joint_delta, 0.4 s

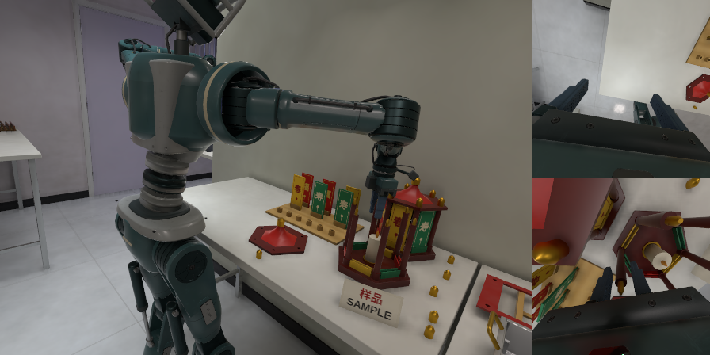R joints 92 62 -108 85 -88 74 -111, 487 -399 150, 0 -1 -100, -71 -71 1, 32. L joints -11 117 21 108 -62 88 -155, 379 388 380, 1 -1 -100, 0 -100 1, 110. Torso joints 488. Base. Camera -366 -702 463, 71 65 -27, 70 -71 9

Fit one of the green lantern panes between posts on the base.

R503504502502503500498502 L499497498503496497501500 T503 B500500500
